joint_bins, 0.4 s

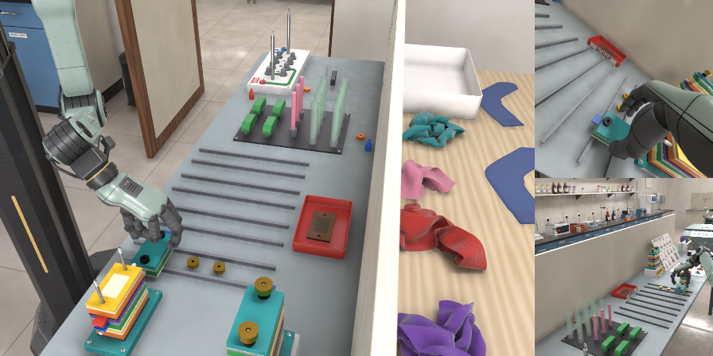R joints 88 -3 116 31 -90 -52, 208 -389 73, 0 0 -100, 87 -50 0, 66, tips 19 13 149, 31 98 150, 8 98 150, -13 48 80. Torso joints 681. Base. Camera 263 -1124 731, 21 78 -59, 96 -27 -1

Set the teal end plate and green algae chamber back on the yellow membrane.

129 123 109 131 149 115 146 128 128 128 128 128 128 128 128 128 128 128 128 128 128 128 128
